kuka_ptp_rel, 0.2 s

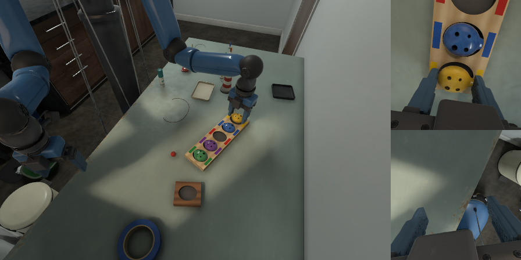R joints -17 29 80 0 -109 17, 577 -65 104, 0 0 -100, 0 -100 0, 94. L joints 44 16 89 0 -105 -96, 406 527 44, 0 0 -100, -79 -62 0, 54. Torso joints 696. Base. Camera 887 267 598, -61 11 -78, 17 99 0

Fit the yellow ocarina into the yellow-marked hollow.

L: PTP_REL {A1 -0.12, A2 -0.08, A3 -1.25, A4 0.00, A5 1.32, A6 0.12}
L: GRIP(49.0)
